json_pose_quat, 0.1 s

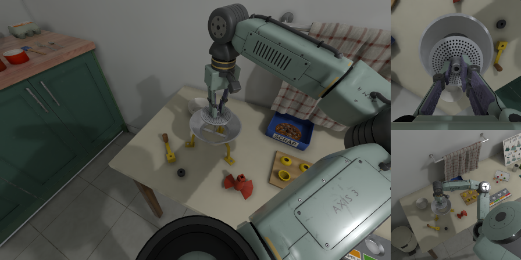R 662 -59 199, 0 0 -100, -36 93 0, 18. Base. Camera 235 2 555, 68 2 -73, 3 -100 0
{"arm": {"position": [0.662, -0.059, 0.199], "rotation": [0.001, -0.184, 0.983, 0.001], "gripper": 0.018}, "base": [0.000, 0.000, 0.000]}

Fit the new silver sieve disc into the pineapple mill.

{"arm": {"position": [0.662, -0.059, 0.193], "gripper": 0.009}}
